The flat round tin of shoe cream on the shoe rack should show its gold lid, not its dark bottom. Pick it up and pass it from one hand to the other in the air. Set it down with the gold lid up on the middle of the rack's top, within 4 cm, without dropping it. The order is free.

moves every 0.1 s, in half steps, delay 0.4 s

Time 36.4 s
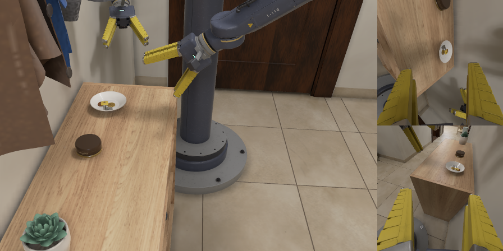C538 R455648550519545413402501479110e461597682 L492640483424565502435424503110e602545474

hold
R501500486
R500500469500502500500
R501500439
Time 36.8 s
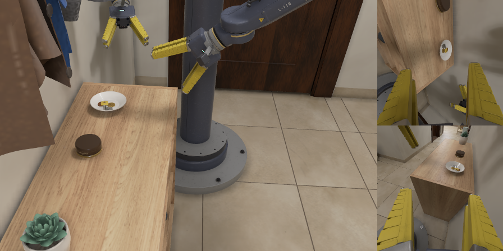C538 R455648550519545413402501479110e461597682 L494638483424565503435424503110e604543474

R500502416500504500500
R496500395
R494498388502504500500
R489500383502504502500
R486500384502506502500
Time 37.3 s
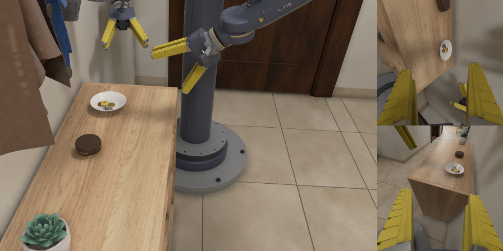C538 R455649539518545413402501481110e466604672 L494638483424565503435424503110e603543474

R484502384
R484502386500504500500
R480502383500506500500
R480504385
